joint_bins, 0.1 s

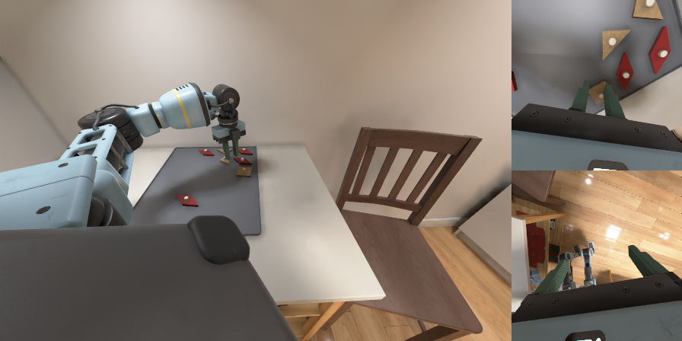R joints 151 58 -76 117 -59 114 -112, 386 -277 275, 0 0 -100, 0 -100 0, 110. L joints 123 90 -82 93 -89 96 -79, 421 596 78, 0 -1 -100, 99 13 0, 27. Torso joints 293. Base. Head 57 37. Camera 195 73 427, 43 67 -60, 84 -54 0

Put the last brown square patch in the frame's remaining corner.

128 128 128 128 128 128 128 255 125 124 127 130 127 124 140 62 128 128 128 128 128 128
